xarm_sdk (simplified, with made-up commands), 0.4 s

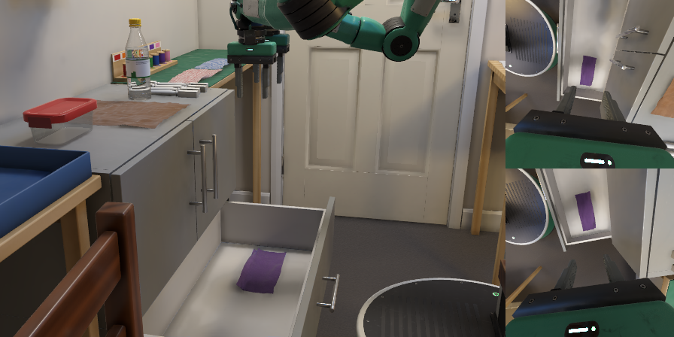R 576 -231 853, 0 -1 -100, 100 0 0, 52. L 574 -29 853, -1 0 -100, 100 0 -1, 52. Base. Camera 258 1330 1127, 21 -92 -32, -97 -23 0
right.set_servo_cartesian([576.4, -231.4, 853.4, -179.9, 0.3, 90.1])
right.set_gripper_position(404)
left.set_servo_cartesian([573.6, -29.3, 852.5, -179.3, -0.2, 90.0])
left.set_gripper_position(401)
base.move(0.0, 0.0, 0.0)

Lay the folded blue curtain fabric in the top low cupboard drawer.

right.set_servo_cartesian([576.3, -231.7, 880.9, -179.9, 0.3, 90.1])
left.set_servo_cartesian([573.3, -29.4, 880.1, -179.3, -0.3, 90.0])
